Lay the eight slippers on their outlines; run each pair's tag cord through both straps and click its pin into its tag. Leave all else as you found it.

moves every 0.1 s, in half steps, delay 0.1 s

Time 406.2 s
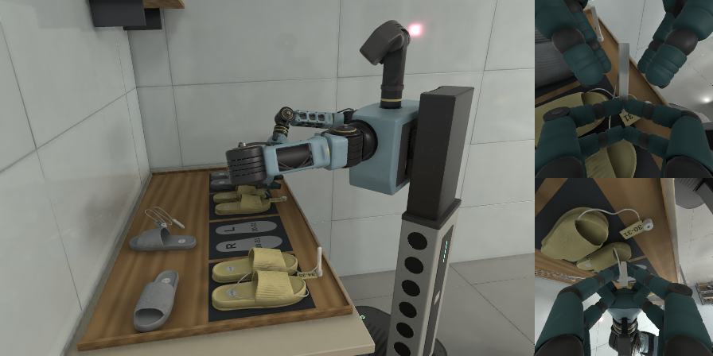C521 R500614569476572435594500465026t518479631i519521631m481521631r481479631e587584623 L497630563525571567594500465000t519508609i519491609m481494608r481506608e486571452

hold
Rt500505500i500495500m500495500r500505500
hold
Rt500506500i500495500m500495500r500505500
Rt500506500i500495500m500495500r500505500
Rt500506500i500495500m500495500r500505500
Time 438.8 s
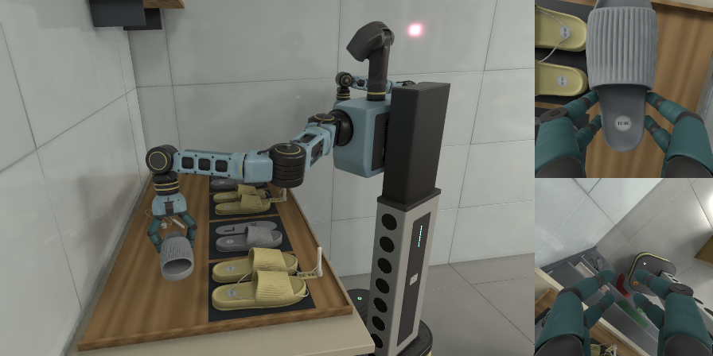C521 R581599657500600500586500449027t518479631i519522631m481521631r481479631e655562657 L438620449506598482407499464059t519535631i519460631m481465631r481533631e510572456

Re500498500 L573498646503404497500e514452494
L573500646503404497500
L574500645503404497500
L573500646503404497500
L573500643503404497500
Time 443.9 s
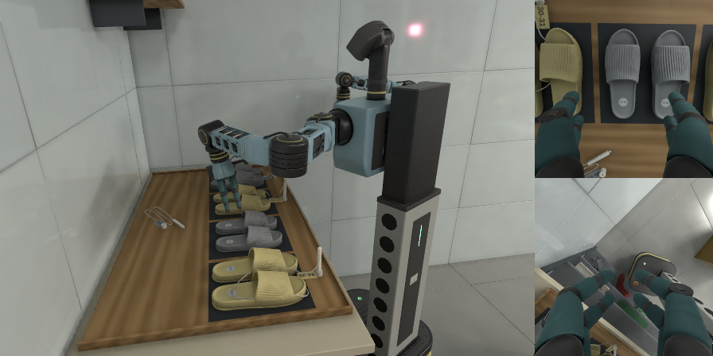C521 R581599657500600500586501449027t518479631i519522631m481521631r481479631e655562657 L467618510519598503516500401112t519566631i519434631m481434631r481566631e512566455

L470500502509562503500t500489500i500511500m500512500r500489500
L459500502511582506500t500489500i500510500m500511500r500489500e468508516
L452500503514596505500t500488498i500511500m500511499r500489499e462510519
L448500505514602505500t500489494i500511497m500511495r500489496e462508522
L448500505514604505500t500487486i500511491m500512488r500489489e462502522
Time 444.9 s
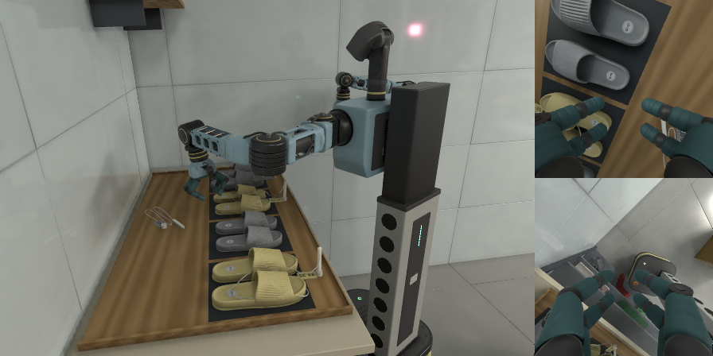C521 R581599657500600500586501449027t518479631i519522631m481521631r481479631e655562657 L448619511515599499411513457038t519526611i519471613m481472612r481528612e499567462

L452500503513608504500t500490499i500509497m500510498r500490498
L452500503513608504500t500495500i500510499m500507499r500489499
L451500502511606506500t500495500i500506500m500505500r500495500
L449500503511606506500t500497500i500505500m500505500r500495500
L449498503511608506500t500499500i500501500m500501500r500499500
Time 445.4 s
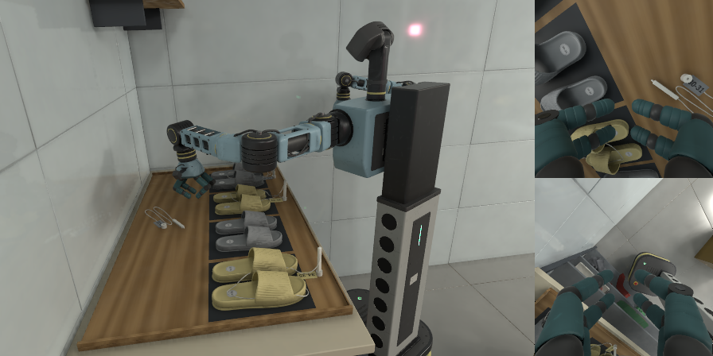C521 R581599657500600500586501449027t518479631i519522631m481521631r481479631e655562657 L437619512511599498406511533017t519515609i519483609m481483609r481516609e493567467

L449500503510608504500t500498499i500504498m500504498r500496498
L449500503509608506500t500499500i500503500m500503500r500498500
L448500505509608506500t500497498i500504498m500504498r500497498
L448498505506608506500t500495497i500506496m500507496r500494496
L448498505506608506500t500500501i500501501m500500501r500500501
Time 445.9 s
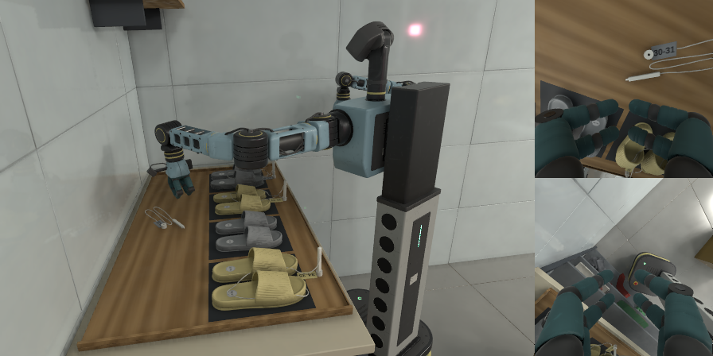C521 R581599657500600501586501449027t518479631i519522631m481521631r481479631e655562657 L425619513507600499457504590009t519512608i519487608m481487608r481513608e488567473

L448498505506608506500t500502502
L449500503506608506500t500503502
L449502503504608507500i500499501
L451504502504606507500m500499500
L452518503503602506500
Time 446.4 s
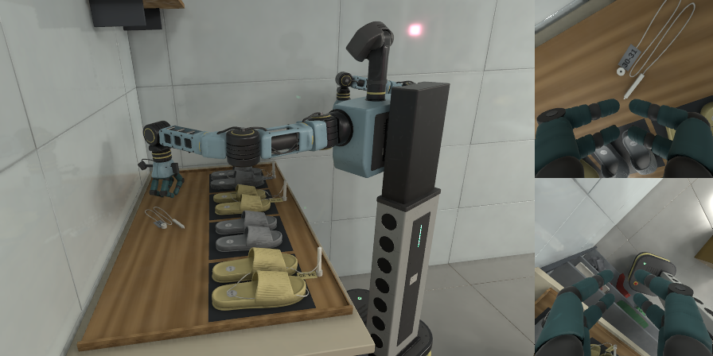C521 R581599657500600501586501449027t518479631i519522631m481521631r481479631e655562657 L415620514504600499526500597009t519513609i519488609m481487609r481513609e482568481

Re497500500 L458536503504592504500e479502538
L472552503503564503500
L486554500
L499540499500512503500
hold
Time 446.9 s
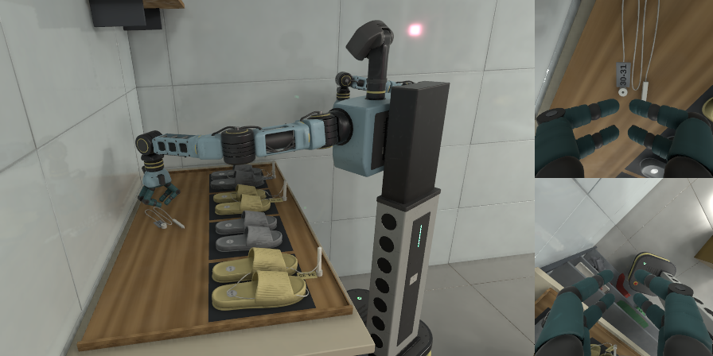C521 R581599657500600500586500449027t518479631i519522631m481521631r481479631e655562657 L407628515501600500574499567010t519513609i519487609m481487609r481513609e478569488

hold
hold
hold
L500524500
L500552497
L500576497
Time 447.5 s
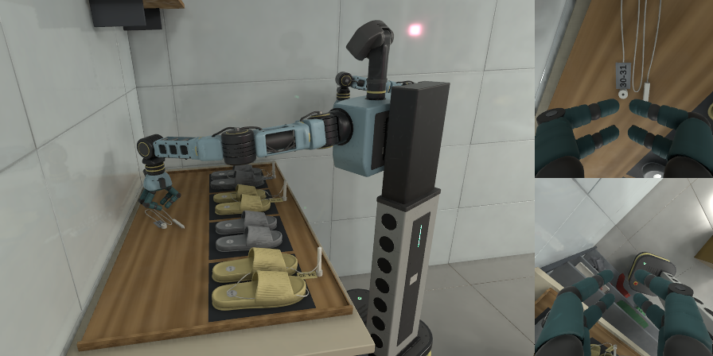C521 R581599657500600500586501449027t518479631i519522631m481521631r481479631e655562657 L407631514500600500575500566010t519513609i519487609m481487609r481513609e478569487

L500580497
L503568497
L504548496
L514526489500500503500
L521510479
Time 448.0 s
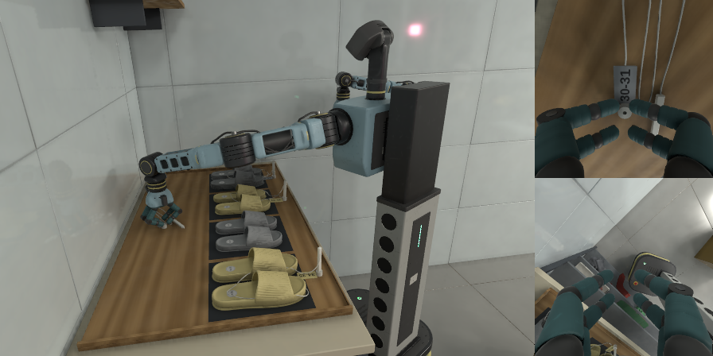C521 R580599657500600500586501449027t518479631i519522631m481521631r481479631e655562657 L407646514501600500575500566010t519513609i519487609m481487609r481513609e477573490

L527502473
L529498470
L528498471
L527498473
L518498481
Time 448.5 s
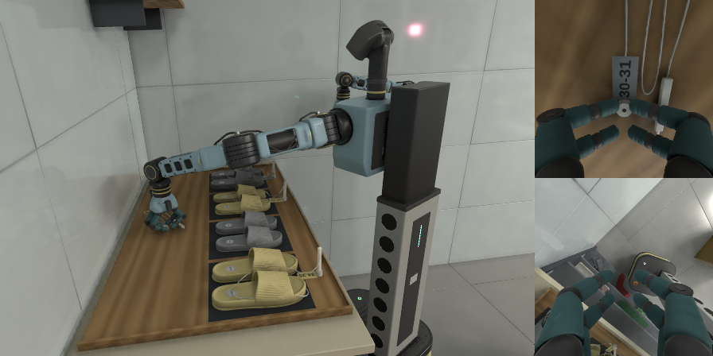C521 R581599657500600500586501449027t518479631i519522631m481521631r481479631e655562657 L411647509499600500575501566010t519513609i519487609m481487609r481513609e481571483

hold
hold
hold
hold
Lt500506500i500494500m500494500r500506500
Lt500512501i500487501m500488501r500513501
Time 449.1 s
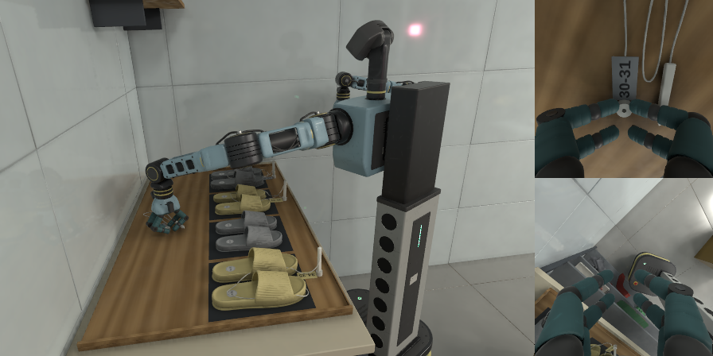C521 R581599657500600500586501449027t518479631i519522631m481521631r481479631e655562657 L413647507500600500575500566010t519513609i519487609m481487609r481513609e482570481

hold
Lt500507500i500492500r500508500
hold
hold
hold
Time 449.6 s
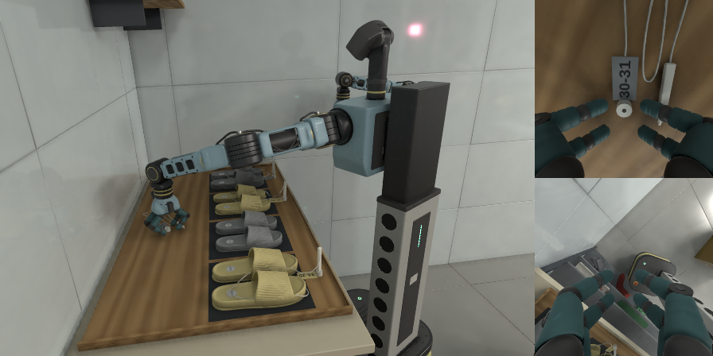C521 R581599657500600500586501449027t518479631i519522631m481521631r481479631e655562657 L413647507500600500575500566034t519525610i519475610m481475610r481525610e482570481

hold
L501506499
L501512499501502499500
L501512499
hold
L501502499500500500500
hold
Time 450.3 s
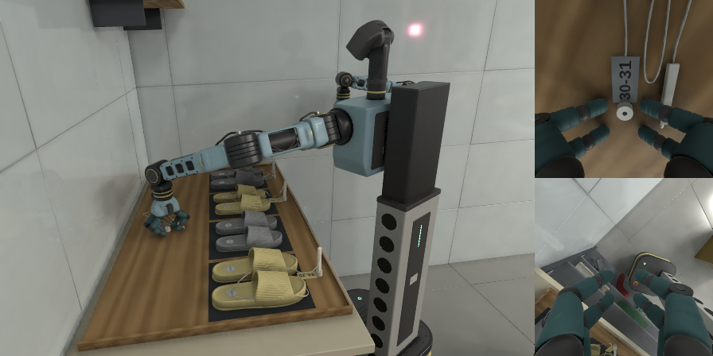C521 R581599657500600500586501449027t518479631i519522631m481521631r481479631e655562657 L413649506500600500575500566034t519525610i519475609m481475609r481525610e482570482

hold
Lt500495500i500505500m500504500r500495500
Lm500505500
L501500499
Lt500495500i500505500m500505500r500495500
Lt500495500i500505500m500505500r500495500
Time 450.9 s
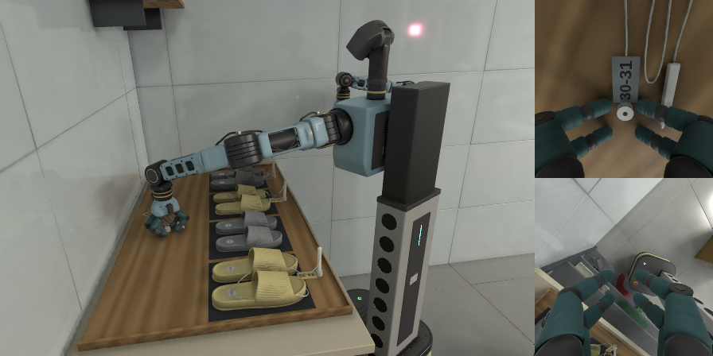C521 R581599657500600500586501449027t518479631i519522631m481521631r481479631e655562657 L413649506500600500575500566025t519521609i519479609m481479609r481521609e481571482

Lt500495500i500505500m500505500r500495500
Lt500495500i500505500m500505500r500495500
Lt500495500i500505500m500505500r500495500
Lt500500499i500500499m500505500r500495500
Lt500500499i500500499m500505500r500495500
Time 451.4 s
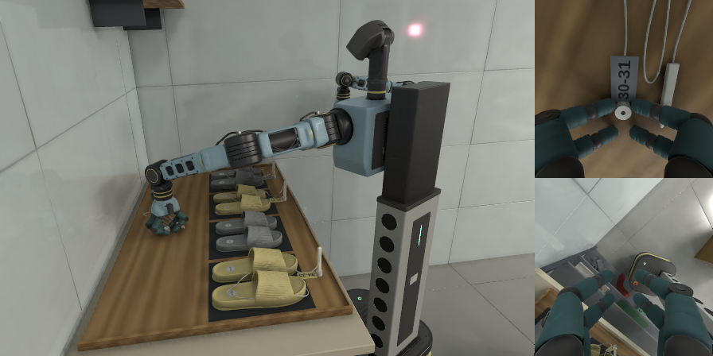C521 R581599657500600500586501449027t518479631i519522631m481521631r481479631e655562657 L413649506500600500575500566016t519516610i519483610m481486609r481514609e482570482

Lm500505500r500495500
Lm500505500r500495500
Lm500505500r500495500
Lm500503500r500497500
Lt500498499i500503499m500501498r500499498
Lt500496498i500505497m500503496r500497496
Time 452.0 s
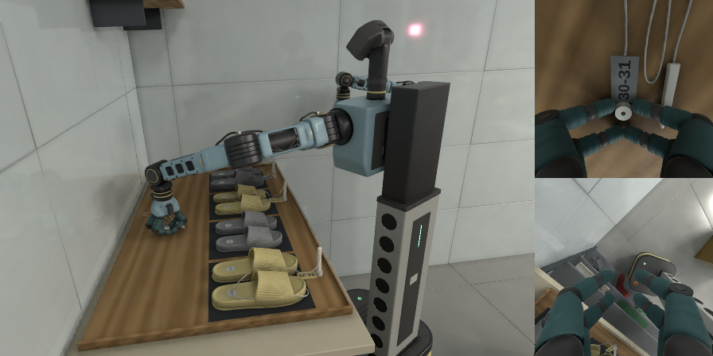C521 R581599657500600500586501449027t518479631i519522631m481521631r481479631e655562657 L413649506500600500575500566017t519516609i519483609m481493608r481507608e482570482

Lt500496497i500506496m500504495r500496495
Lt500495497i500507496m500504497r500496497
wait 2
Rt500498501i500502501m500502501r500497501
Rt500487503i500512503m500513503r500487503
Rt500471503i500528503m500529503r500471503
Rt500465500i500539500m500539500r500461500
Rt500468496i500534497m500535497r500466497
Rt500481496
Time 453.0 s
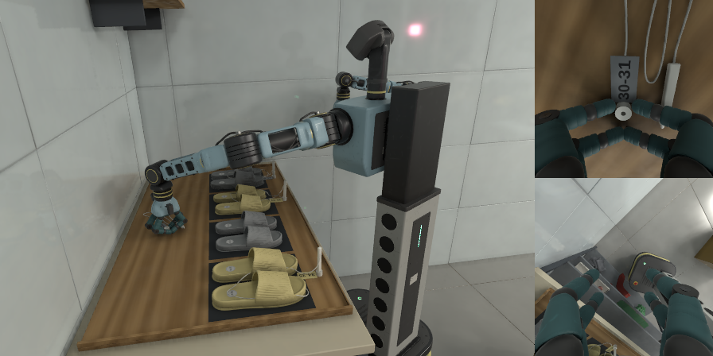C521 R581599657500600500586501449074t518453635i519544635m481544635r481456635e655562657 L413649506500600500575500566017t519516609i519483609m481494607r481506607e482570482

hold
Rm500504499
Rt500499500i500502500 Lm500503498r500497498
R497500503500506500500t500513500i500488500m500488500r500512500 L501488501
R489500506500520500500t500513500m500488500 L501470501
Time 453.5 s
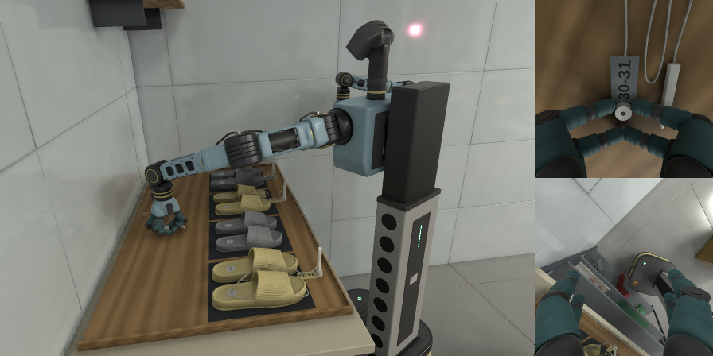C521 R581599657500600500586501449112t518435631i519565631m481566631r481435631e655562657 L413649506500600500575500566017t519516609i519483609m481494607r481506607e482570482

R475500512500538500500t500511500m500489500r500512500 L500442506
R461500520500558500500t500511499i500490499m500490499r500511499 L500412511
R451500525500570500500t500512495i500489498m500489500r500511498 L506394520
R449500526500574500500t500512491i500488494m500489496r500512492 L510384530500502500500
R455500523500566500500t500517483i500487487m500489489r500514486 L527390549499504499500
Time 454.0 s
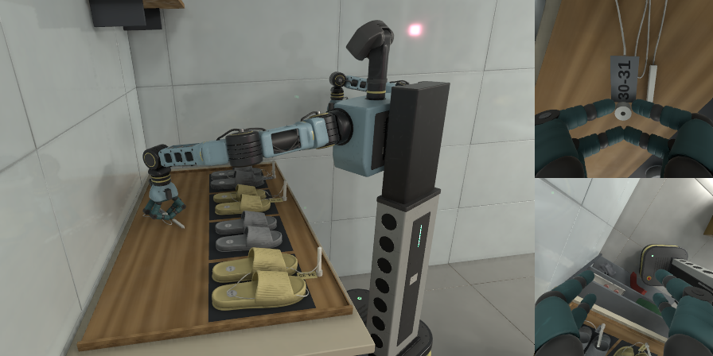C521 R573599661500600500563500423074t518456629i519547630m481548631r481454630e649562659 L413634509500600500575500566017t519516609i519483609m481494607r481506607e483568480

R465500519501552501500t500514485i500484483m500485484r500516483 L548402574499508499500
R478500512501536501500t500511488i500486485m500485484r500513486 L569418598499512499500
Rt500508493i500490489m500488487r500510490 L585436613500514500500
Rt500508496i500491493m500491491r500508494 L593448622501514499500
Rt500509498i500492496m500492495r500508496 L598456626501516499500
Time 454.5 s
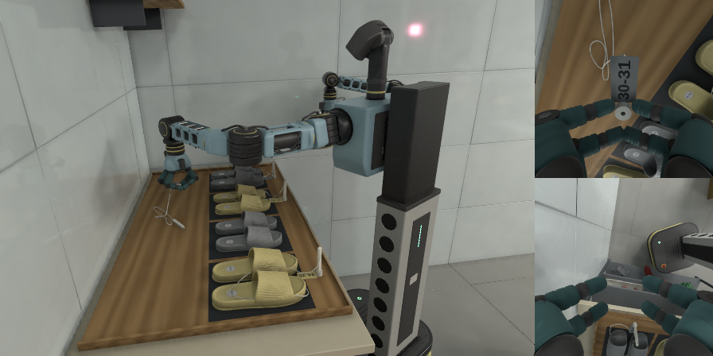C521 R567600664501600500537500407036t519475610i519527612m481528613r481473612e642562661 L424616526499600500580501560017t519516609i519483609m481494607r481506607e484566478

Rt500506499i500491498m500491497r500509498 L598458626501516499500
Rt500503499i500498498m500497498r500502498 L598458626500516497500
Rt500508496i500490494m500490494r500509494 L598458626500516497500
R503498500t500502499i500497498m500497498r500503498e501500499 L599458627500516497500e464502571
Rt500505497i500490495m500490495r500510495e500496500 L598458626501516499500e464500582
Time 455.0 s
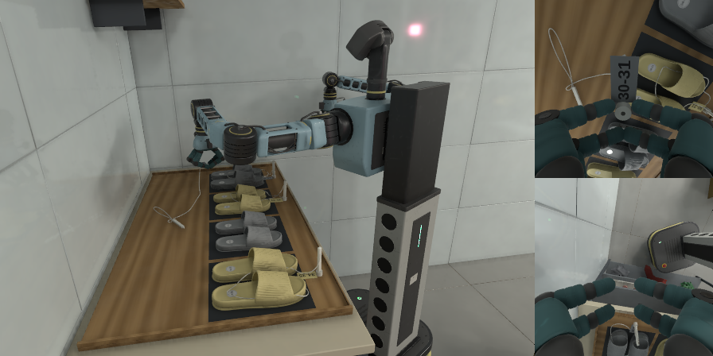C521 R567600664500600500537500407015t519485607i519517607m481518607r481483607e642562661 L444608552500600499586501551017t519516609i519483609m481494607r481506607e480567485

Rt500497503i500501503m500500503r500499503 L595458623501516499500e464496591
Rm500501503 L586464609501514499500e469498590
Ri500504504e500500500 L569472587501510499500e480494575
R501500499 L547480557
Rt500499500 L526488528501504499500
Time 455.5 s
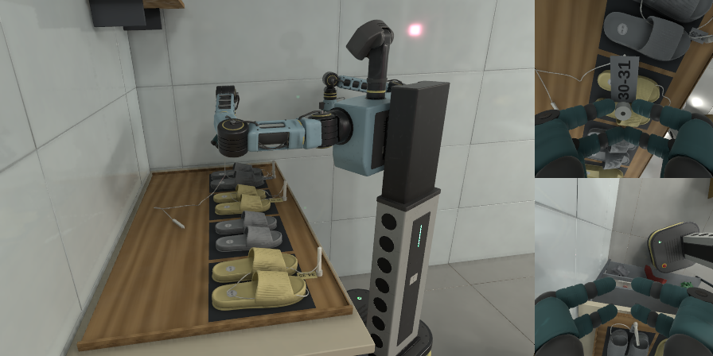C521 R567600664500600500537500407016t519484609i519516609m481516609r481484608e642561661 L461600575500600499590500543017t519516609i519483609m481494607r481506607e473566502

hold
hold
hold
hold
hold
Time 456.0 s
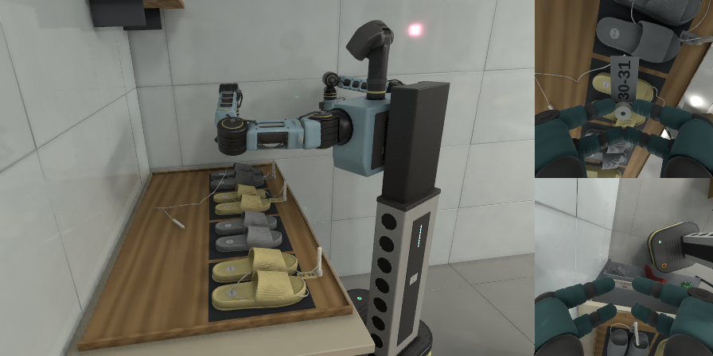C521 R567599664500600500537500407017t519483609i519517609m481516609r481484609e642561661 L463599578501600500591499542017t519516609i519483609m481494607r481506607e472566505

hold
hold
B500500502
B501499508
B502498517
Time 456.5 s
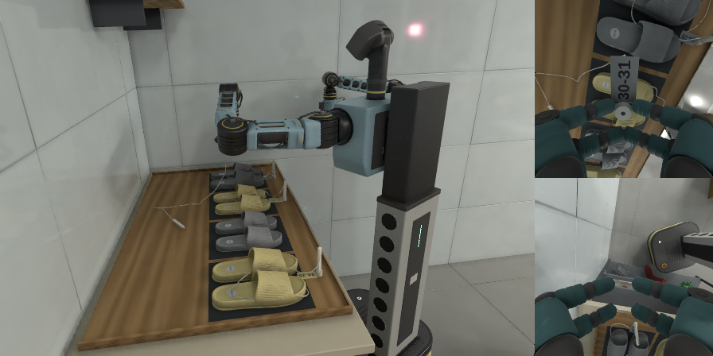C521 R566600664500600500537500407017t519483609i519517609m481516609r481484609e641561661 L463599577501600500591499542017t519516609i519483609m481494607r481506607e472566505

B503496528
B503495538
B504493548
B505492556
B506492564
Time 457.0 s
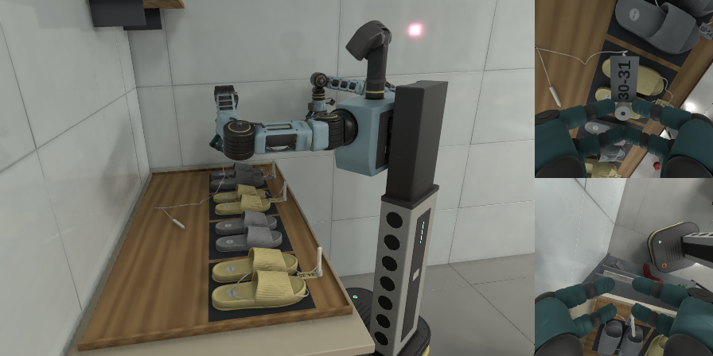C521 R551600662500600500549500413017t519483609i519517609m481516609r481484609e628561668 L460599562501600500584499554017t519516609i519483609m481494607r481506607e478566493

B507491570
L500500500 B508490574
B508490578
B508490580
B508490581
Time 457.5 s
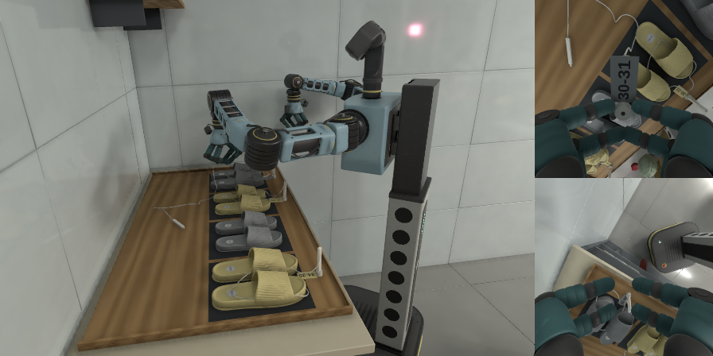C521 R522600652500600500571500429017t519483609i519517609m481516609r481484609e595561678 L460599531501600500567499574017t519516609i519483609m481494607r481506607e496566470

B508490580
B508490578
B507490575
B507491570
B506492564
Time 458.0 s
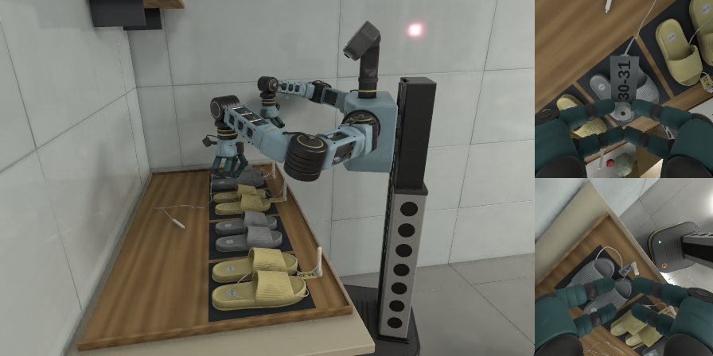C521 R496600634500600500587500450017t519483609i519517609m481516609r481483609e557561678 L469599502501600500545499589017t519516609i519483609m481494607r481506607e522566451

B506493556
B505494548
B504495539
B502496529
B501497518
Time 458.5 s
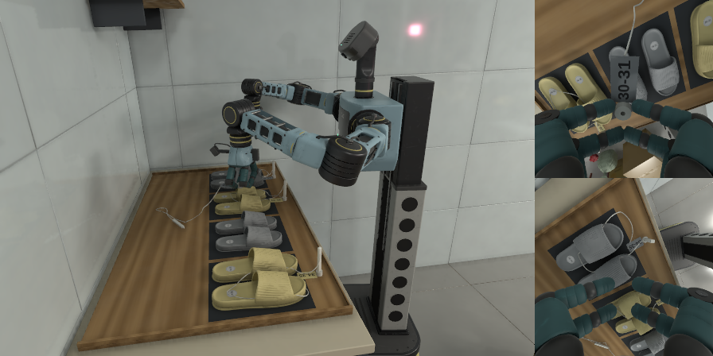C521 R481600617500600501595500469017t519483609i519517609m481516609r481483609e532561672 L480599482501600501527499596017t519516609i519483609m481494607r481506607e542566442

B501499508
hold
Lt500496498i500508495
hold
hold
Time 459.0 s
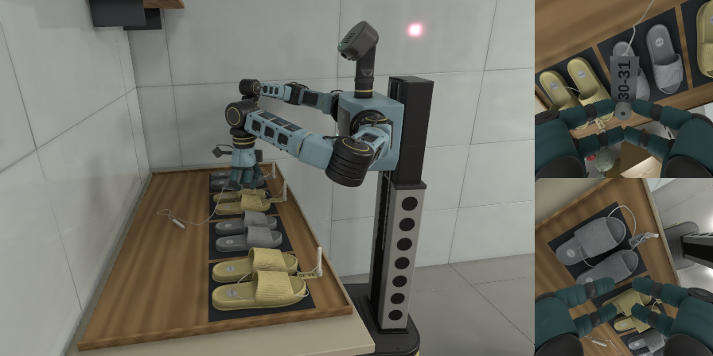C521 R479600614500600500596500472017t519483609i519517609m481516609r481483609e527561671 L482599479501600501523499597017t519516609i519483609m481494607r481506607e546566441

hold
hold
hold
R486502514 L502500524500508500500
R469506529 L499498552500516500500
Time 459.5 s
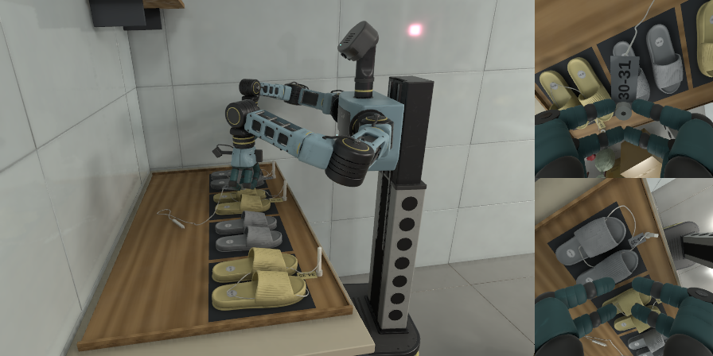C521 R479600614500600500596500472017t519483609i519517609m481516609r481483609e528561671 L483599479501600501523499597017t519516609i519483609m481494607r481506607e546566441

R452510540 L497498589500528500500
R445512547 L494498617500536500500
R443512550 L492500637500542500500
R444512549e493504493 L493500647501546501500e419488566
R448510545 L493498650501546501500e422480572
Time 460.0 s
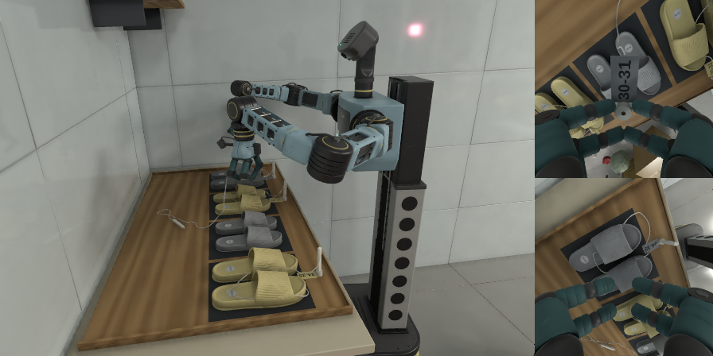C521 R468602623501600500596499472017t519483609i519517609m481516609r481483609e527562670 L481599500501600500545500589017t519516609i519483609m481494607r481506607e536566448

R455508537 L495498651501548501500e423476584
R472504526 L493498650501548501500
L493500650501548501500
L493498644501546501500
L496500636501542501500
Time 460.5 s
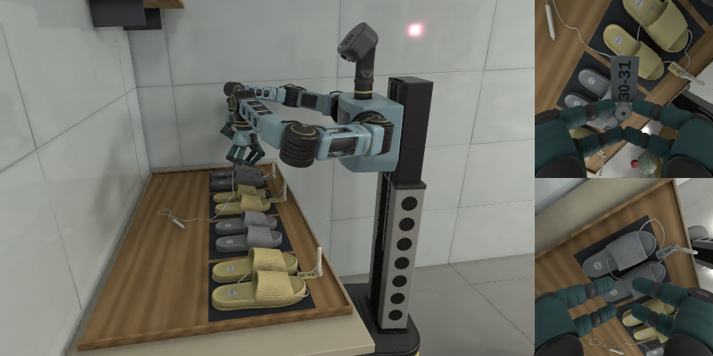C521 R461603629501600500596500472018t519483609i519517609m481516609r481483609e525563668 L479599528501600500570500571017t519516609i519483609m481494607r481506607e520563466

L499500610501534501500
L500500581501526501500
L499498547
hold
L500498503501502501500
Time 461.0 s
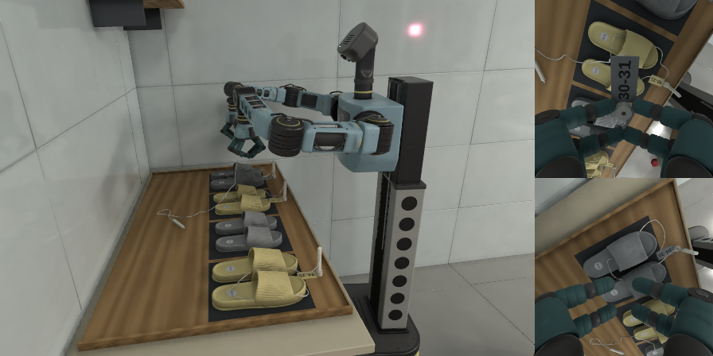C521 R461603629500600500596500472018t519483609i519517609m481516609r481483609e525563668 L478599551500600499585500553017t519516609i519483609m481494607r481506607e512561483

hold
hold
R501498499
hold
hold
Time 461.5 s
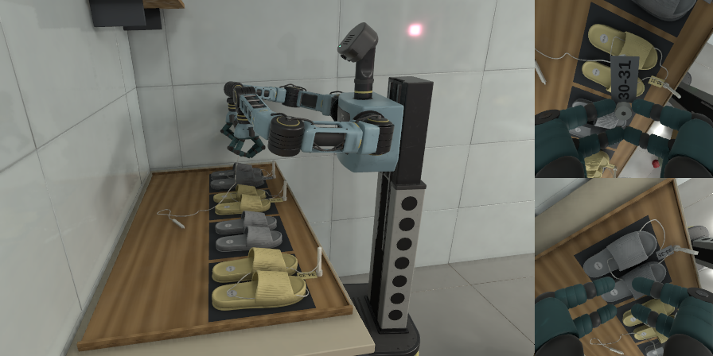C521 R461603629500600500596500472018t519483609i519517609m481516609r481483609e525563668 L478599551500600500585500552017t519516609i519483609m481494607r481506607e511561484

L503500494
hold
hold
hold
hold
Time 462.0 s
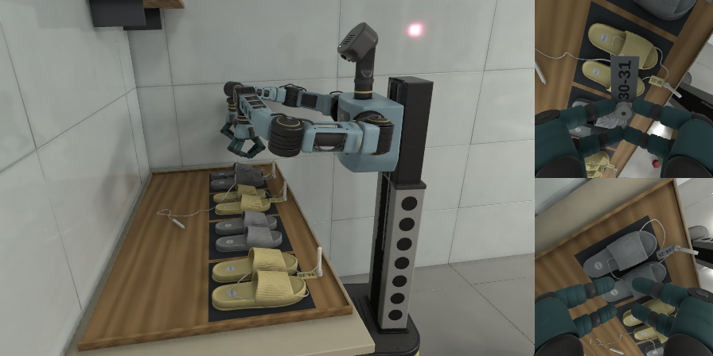C521 R461603629500600500596500472018t519483609i519517609m481516609r481483609e525563668 L478599550500600500585500552017t519516609i519483609m481494607r481506607e512561483

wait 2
B500500502
B499499509
B499497518
B498495528
B498494537
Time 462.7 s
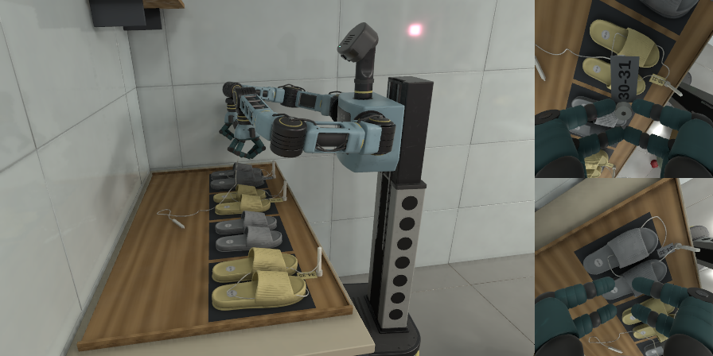C521 R459603626500600500597500474018t519483609i519517609m481516609r481483609e522563667 L479599548500600500584500554017t519516609i519483609m481494607r481506607e514561482

B497492546
B497491553
B497490560
B497489567
B496488572
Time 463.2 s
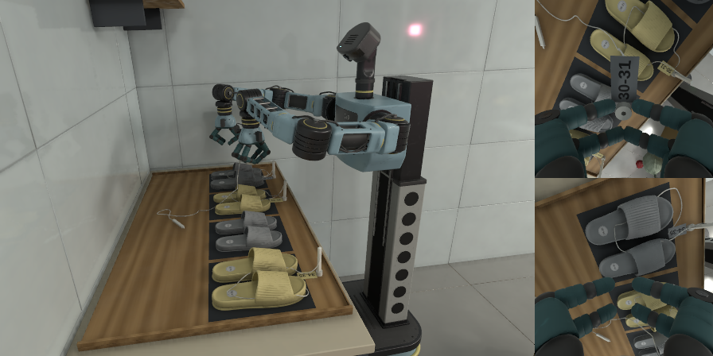C521 R451603606500600500600500492018t519483609i519517609m481516609r481483609e506563657 L484599532500600500573500568017t519516609i519483609m481494607r481506607e530561473

B496488576
B496487579
B496486582
B495486583
B495487582
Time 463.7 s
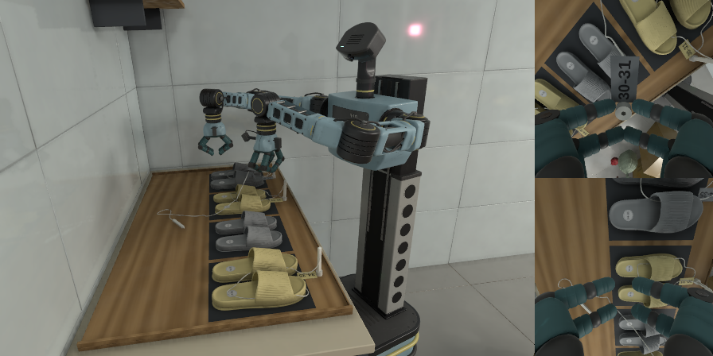C521 R446603571500600500598500520018t519483609i519517609m481516609r481483609e484563636 L499599510500600500551500586017t519516609i519483609m481494607r481506607e559561466

B496487580
B496487578
B496488574
B496489569
B497490563
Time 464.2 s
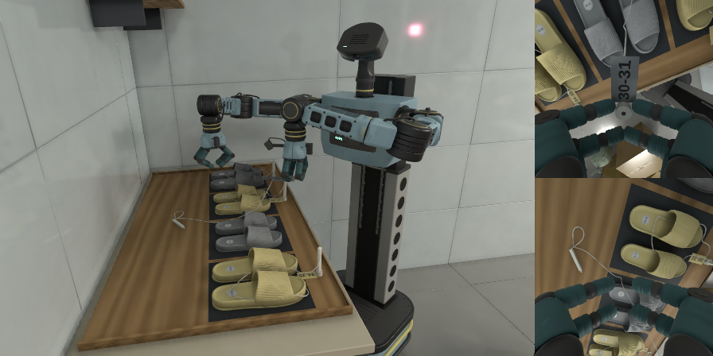C521 R452603535500600500588500548018t519483609i519517609m481516609r481483609e469563608 L520599491500600500523500597017t519516609i519483609m481494607r481506607e591561468

B497490557
B497492549
B497493541
B498495532
B499496523
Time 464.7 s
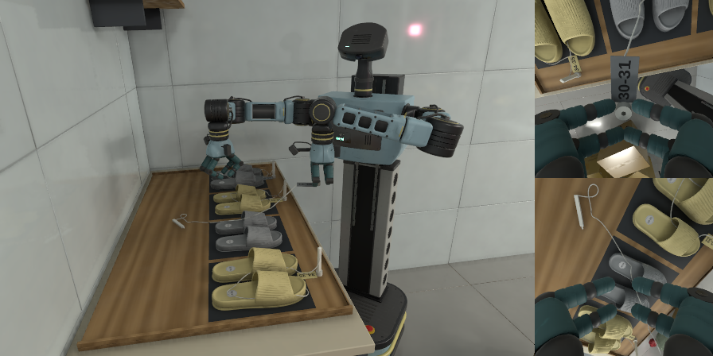C521 R461603512500600500576500564018t519483609i519517609m481516609r481483609e464563587 L536599483500600500503500600017t519516609i519483609m481494607r481506607e611561474

B499498513
hold
hold
hold
hold
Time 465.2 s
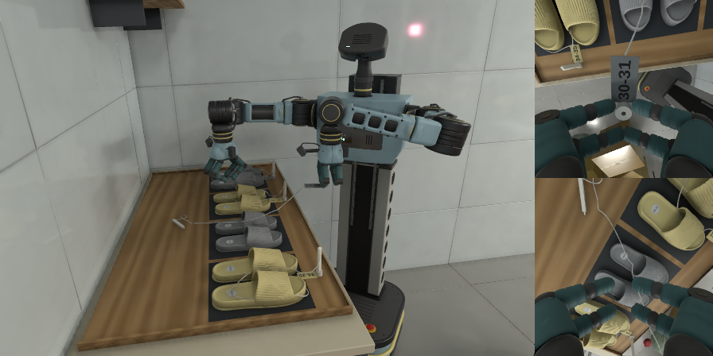C521 R464603507500600500573500568018t519483609i519517609m481516609r481483609e463563582 L541599482500600500499500600017t519516609i519483609m481494607r481506607e615561476

hold
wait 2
R480508503
R453520505
R417536508500502500500
R388548511
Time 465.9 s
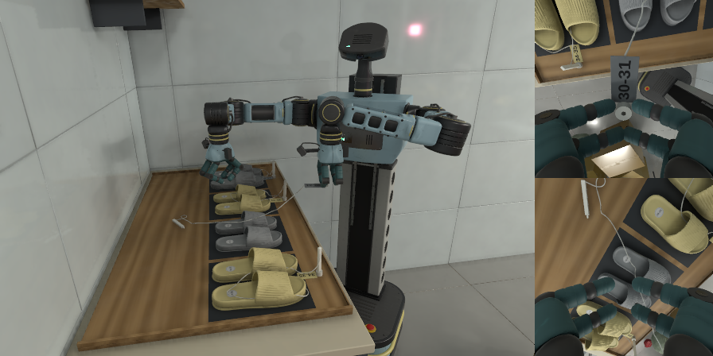C521 R459605507500600500573500568018t519483609i519517609m481516609r481483609e463563583 L541599482500600500499500600017t519516609i519483609m481494607r481506607e615561476

R370556513
R363562514499502501500
R373572513
R391580511
R431580508500502503500
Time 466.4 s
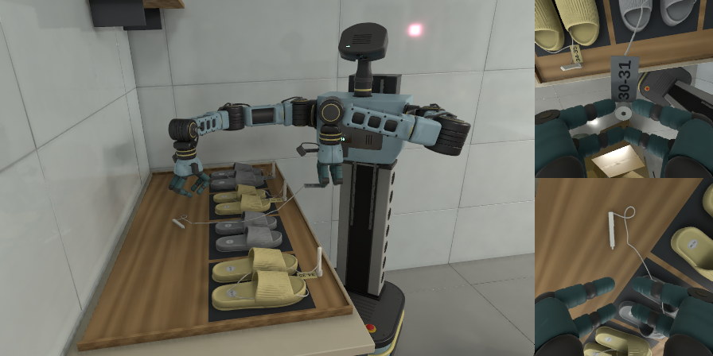C521 R433618509501600500574499567018t519483609i519517609m481516609r481483609e464567580 L540599482500600500499500600017t519516609i519483609m481494607r481506607e615561476

R465568505
R492544503
R501522501
hold
hold
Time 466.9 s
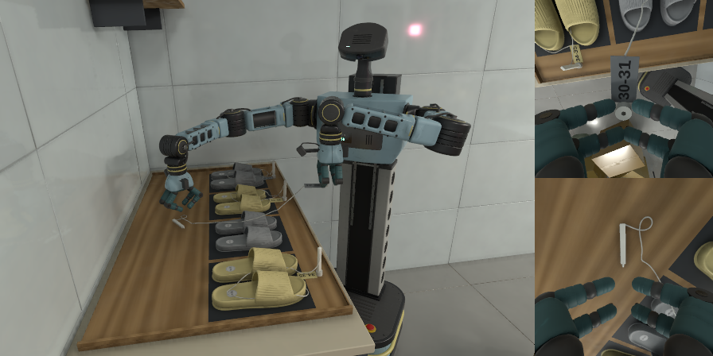C521 R426629510500600500575499566018t519483609i519517609m481516609r481483609e465572576 L541599482500600500499500600017t519516609i519483609m481494607r481506607e615561476

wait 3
R504496501
R507496501
hold
R506498500
hold
hold
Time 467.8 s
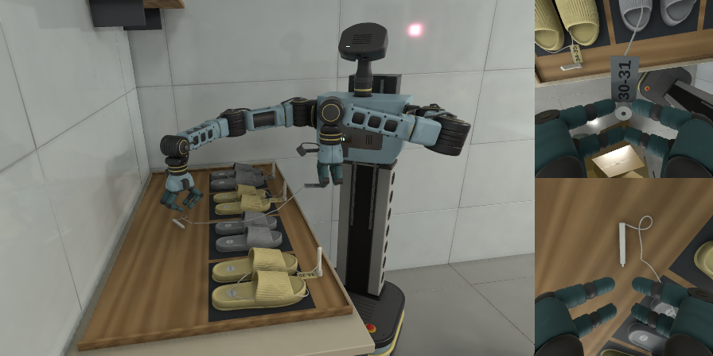C521 R426629510500600500575500566018t519483609i519517609m481516609r481483609e465572577 L541599482500600500499500600017t519516609i519483609m481494607r481506607e615561476

hold
R503516503
R501536501
R500562503
R501576501
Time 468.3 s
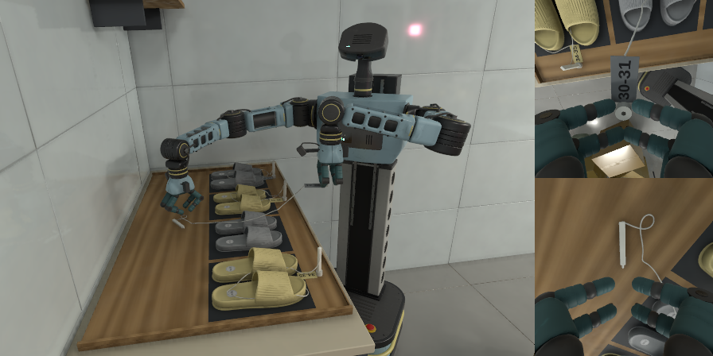C521 R426633510500600500575500566018t519483609i519517609m481516609r481483609e465573576 L541599482500600500499500600017t519516609i519483609m481494607r481506607e615561476

R503572503
R504558501
R503542503
R503530503
R501516501499498501500
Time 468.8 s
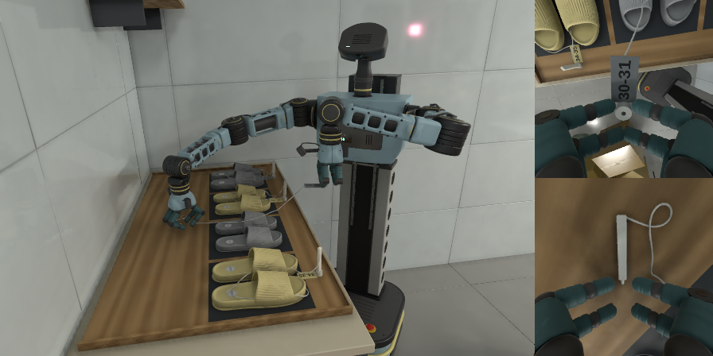C521 R426646510500600500575499566018t519483609i519517609m481516609r481483609e466578574 L541599482500600500499500600017t519516609i519483609m481494607r481506607e615561476

hold
hold
R504498501
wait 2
Rt500505500i500495500m500495500r500505500
hold
